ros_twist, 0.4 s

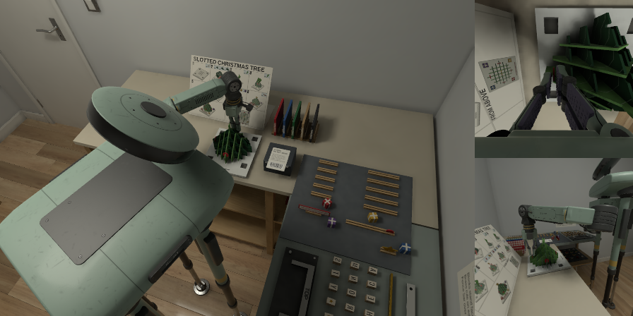R 646 212 90, 0 0 -100, -94 -34 0, 8. Base. Camera -85 -498 1097, 45 45 -77, 63 -77 -9

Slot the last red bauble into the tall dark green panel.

twist: {linear: {x: -0.003, y: -0.047, z: 0.122}, angular: {x: 0.00, y: 0.00, z: 0.00}}
gripper: {position: 0.012}
cmd_vel: {linear: {x: 0.000, y: 0.000}, angular: {z: 0.000}}
